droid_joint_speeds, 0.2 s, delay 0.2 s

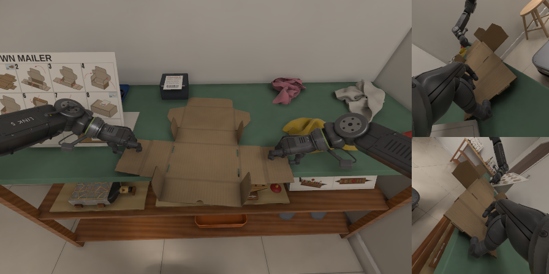R joints 58 68 -69 97 125 -57 -76, 480 -243 20, 11 23 -97, 9 97 24, 33, tips 13 8 92, 13 69 91, 5 37 62, -8 34 55, -18 33 50. L joints 90 53 -111 76 -29 63 80, 530 228 19, 6 -24 -97, 12 96 -24, 32, tips 14 -8 92, 13 -69 91, 5 -36 62, -9 -33 56, -18 -33 50. Torso joints 596. Base. Head -2 45. Camera 135 -3 488, 70 -2 -71, -3 -100 0

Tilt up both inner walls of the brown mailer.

[0.13, -0.04, 0.04, 0.11, -0.09, -0.03, 0.27, 0.66, -0.002, 0.005, -0.002, 0.000, 0.000, 0.000, 0.000, 0.000, 0.000, 0.000, 0.000, 0.000, 0.000, 0.000, 0.000, 0.13, -0.01, 0.02, 0.15, -0.03, -0.06, 0.21, 0.65, 0.000, 0.000, 0.000, 0.000, 0.000, 0.000, 0.000, 0.000, 0.000, 0.000, 0.000, 0.000, 0.000, 0.000, 0.000, 0.000, 0.000, 0.000, 0.00, 0.00, 0.00]
